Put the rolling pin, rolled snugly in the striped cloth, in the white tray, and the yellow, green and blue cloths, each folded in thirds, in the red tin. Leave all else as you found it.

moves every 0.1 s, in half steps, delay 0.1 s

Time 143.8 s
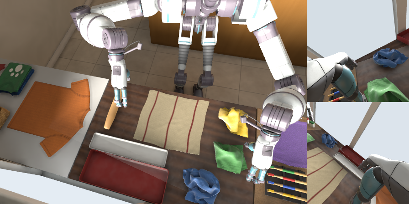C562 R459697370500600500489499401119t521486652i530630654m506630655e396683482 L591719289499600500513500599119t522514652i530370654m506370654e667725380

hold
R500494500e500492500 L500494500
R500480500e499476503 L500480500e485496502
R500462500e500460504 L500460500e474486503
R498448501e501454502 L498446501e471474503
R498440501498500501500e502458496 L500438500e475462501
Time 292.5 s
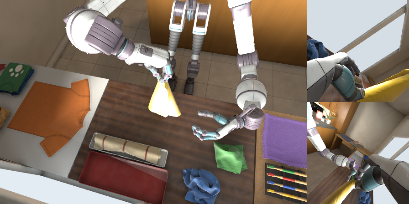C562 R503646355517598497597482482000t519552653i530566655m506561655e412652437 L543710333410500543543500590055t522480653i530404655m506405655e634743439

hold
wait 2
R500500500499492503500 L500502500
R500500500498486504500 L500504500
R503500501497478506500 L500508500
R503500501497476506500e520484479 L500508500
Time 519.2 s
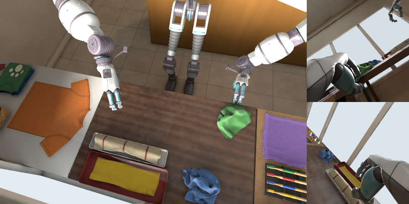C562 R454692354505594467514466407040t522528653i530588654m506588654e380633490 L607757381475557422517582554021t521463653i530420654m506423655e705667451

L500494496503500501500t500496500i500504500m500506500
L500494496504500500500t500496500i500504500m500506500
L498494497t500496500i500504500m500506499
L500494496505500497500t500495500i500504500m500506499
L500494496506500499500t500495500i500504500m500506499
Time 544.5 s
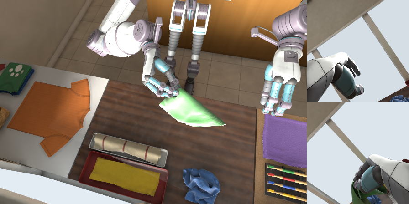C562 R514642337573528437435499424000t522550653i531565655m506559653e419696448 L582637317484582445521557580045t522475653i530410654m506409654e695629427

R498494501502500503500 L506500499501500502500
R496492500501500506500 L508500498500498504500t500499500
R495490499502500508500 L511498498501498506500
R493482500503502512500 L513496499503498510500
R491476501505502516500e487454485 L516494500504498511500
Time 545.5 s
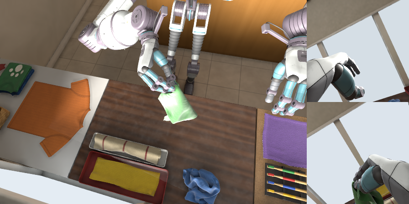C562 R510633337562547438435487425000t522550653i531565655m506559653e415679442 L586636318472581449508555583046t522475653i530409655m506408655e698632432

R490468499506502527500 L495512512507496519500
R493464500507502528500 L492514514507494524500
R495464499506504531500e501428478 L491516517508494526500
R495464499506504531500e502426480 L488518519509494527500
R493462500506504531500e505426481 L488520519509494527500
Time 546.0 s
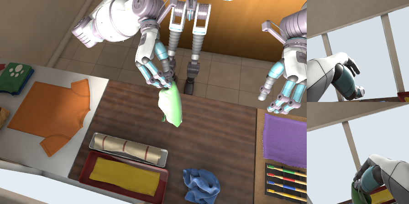C562 R507626336548562439437476426000t522550653i531565655m506559653e415667437 L584639321460578452495550586046t522475653i530409655m506408655e699634434

R493466500507502533500e508430482 L483524519509494527500
R492464498507504533500e511430482 L483524519509494527500
R494464497507504533500e513430483 L483522519509492527500
R496464498506504531500 L483522519508492526500
R495466499508502530500 L483524519508494526500
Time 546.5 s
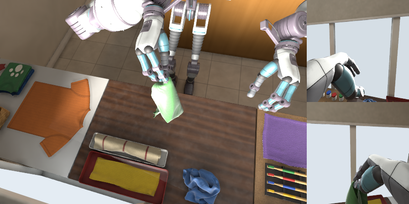C562 R505617336525578442444463426000t522550653i531565655m506559653e418646432 L579645327444569455477539589046t522475653i530409655m506408655e701636436

R495468499507502528500 L482522517508494526500
R494466497505502529500 L479524516508494526500
R494466497506504531500 L476524518509494527500
R491464496507504533500 L474528519508494530500
R494464497507504533500e519436493 L474528519508492530500
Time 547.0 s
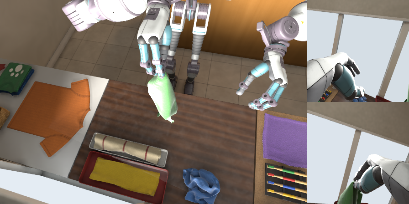C562 R502610335504584446452455425000t522550653i531565655m506559653e421634430 L574650331432559456465527590046t522475653i530409655m506408655e701638436

R493466495506504531500e519438496 L473528520509494527500
R493466495506502531500e517440497 L471526521509494527500
R493466495505502529500 L472524519509494527500e493502488
R494470497505502529500 L473528518508494526500
R496472498505502525500 L476520514506494522500
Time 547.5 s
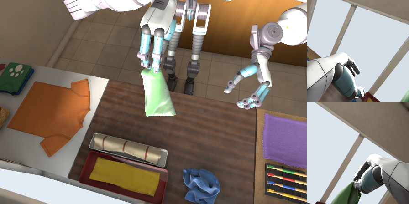C562 R499602334480585451463447423000t522550653i531565655m506559653e425620429 L567656336422544455455511589046t522475653i530409655m506408655e700641434

R495480496506502522500 L478524515507496519500
R495480496504502519500 L482516513506496518500
R496484498502502515500 L487514510505496513500
R497492499 L491508505
L497502502501500502500
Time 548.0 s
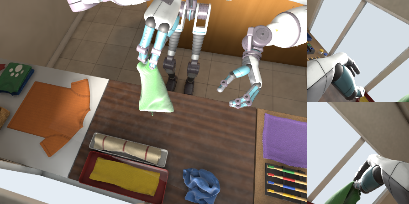C562 R498597334465582455471444422000t522550653i531565655m506559653e429611429 L562660339418534454451499587046t522475653i530409655m506408655e698643431

hold
L500500500
hold
hold
hold
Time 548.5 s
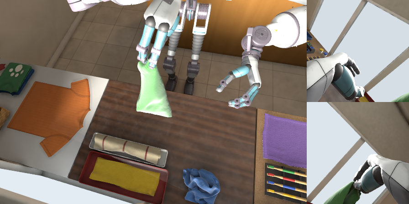C562 R498597334465582455471444422000t522550653i531565655m506559653e429611429 L562660339418534454451499587046t522475653i530409655m506408655e698643431

hold
hold
hold
hold
hold
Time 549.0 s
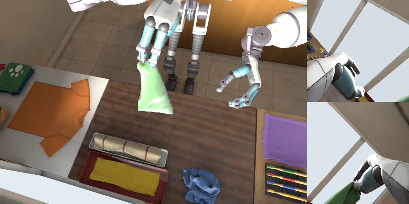C562 R498597334465582455471444422000t522550653i531565655m506559653e429611429 L562660339418535454451499587046t522475653i530409655m506408655e698643431

hold
hold
hold
hold
hold
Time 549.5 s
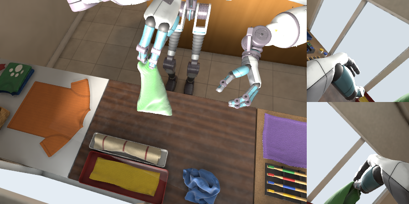C562 R498597334465582455471444422000t522550653i531565655m506559653e429611429 L562660339418535454451499587046t522475653i530409655m506408655e698643431

hold
hold
hold
hold
hold
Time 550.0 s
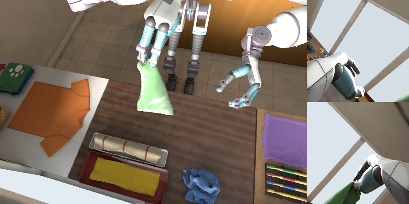C562 R498597334465582455471444422000t522550653i531565655m506559653e429611429 L562660339418535454451499587046t522475653i530409655m506408655e698643431

hold
hold
hold
hold
hold
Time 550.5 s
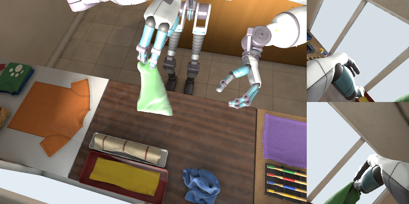C562 R498597334465582455471444422000t522550653i531565655m506559653e429611429 L562660339418535454451499587046t522475653i530409655m506408655e698643431

hold
hold
hold
hold
hold
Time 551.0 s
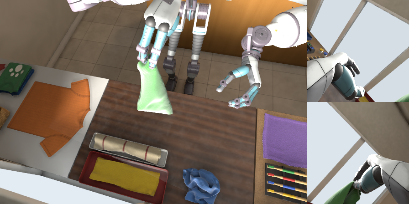C562 R498597334465582455471444422000t522550653i531565655m506559653e429611429 L562660339418535454451499587046t522475653i530409655m506408655e698643431

hold
hold
hold
hold
hold
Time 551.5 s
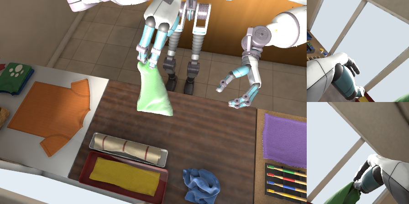C562 R498597334465582455471444422000t522550653i531565655m506559653e429611429 L562660339418535454451499587046t522475653i530409655m506408655e698643431

hold
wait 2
R500500500500492504500
R500500500501484509500
R500500500502478511500 L497502499
R497500499502476511500 L496502500500502500500
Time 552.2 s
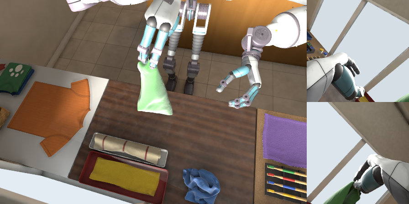C562 R498597334465581452478444420000t522550653i531565655m506559653e427612430 L562660339418534454451499587046t522475653i530409655m506408655e698643431

R499500498502472511500
R499502498503470512500e466508524 L499500498
R499502498504468514500 L499500498
R497500499502466515500 L497500499500502500500
R497500499502464515500 L497500499
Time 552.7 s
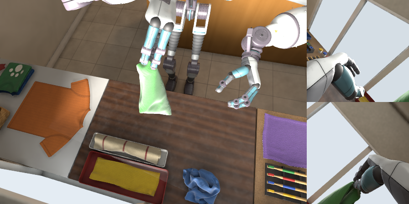C562 R498597333467578447502444417000t522550653i531565655m506559653e420614435 L561660339418534455452499588046t522475653i530409655m506408655e698643431

R497502499504462514500 L497502499
R499500498504462514500 L497502499498502501500
R496500498502462515500e468510528 L497502499
R499502498501462518500 L497500499500502500500
R497500499501462518500 L497500499
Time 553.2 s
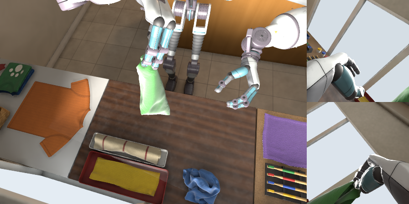C562 R498597332475575438539449423000t522550653i531565655m506559653e411617442 L560661338417534456453500588046t522475653i530409655m506408655e698643431

R499502498503462517500 L497502499500502500500
R497500495503462517500 L496502498
R498500497501464518500 L496500498500502500500
R498500497499466519500 L496500498500502500500
R499500498498468517500 L497500499
